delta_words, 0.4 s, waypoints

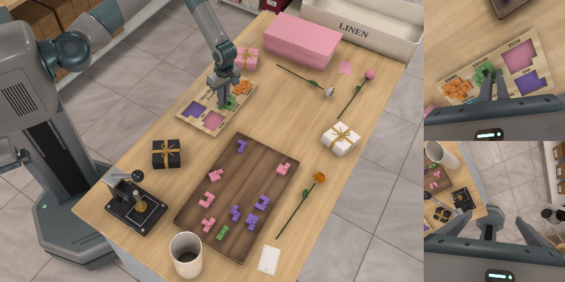R -453 740 363, 0 100 0, -89 0 -45, 128. L 43 1104 966, 0 100 0, -81 0 -59, 12. Base. Camera 1142, 0 82 57, 100 0 0

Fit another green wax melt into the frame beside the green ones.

R right 0 tipaway 0 L down 5 close 5 B500500500
